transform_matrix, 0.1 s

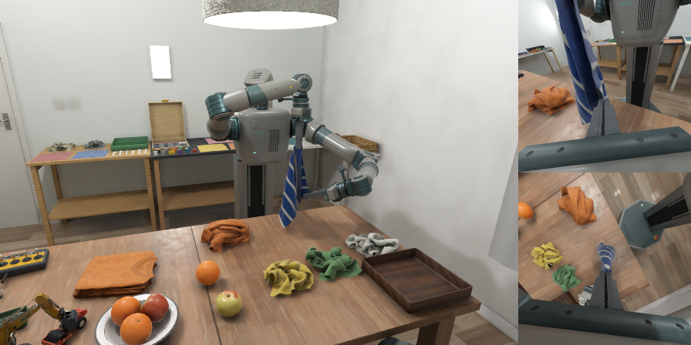R 520 16 393, 0 0 -100, -79 61 0, 2. L 529 63 160, -74 -54 -40, -59 80 1, 2. Base. Camera 1730 -536 712, -91 28 -32, 30 96 0
right matrix: -0.614 -0.789 0.002 0.520 -0.789 0.614 0.004 0.016 -0.004 0.001 -1.000 0.393; gripper: 0.002
left matrix: -0.316 -0.594 -0.740 0.529 -0.241 0.805 -0.543 0.063 0.918 0.007 -0.397 0.160; gripper: 0.002
base: 0.000 0.000 0.000

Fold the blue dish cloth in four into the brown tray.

right matrix: -0.736 -0.677 0.001 0.522 -0.677 0.736 0.003 0.009 -0.003 0.001 -1.000 0.393; gripper: 0.001
left matrix: -0.337 -0.649 -0.682 0.532 -0.312 0.761 -0.570 0.080 0.888 0.021 -0.459 0.169; gripper: 0.000
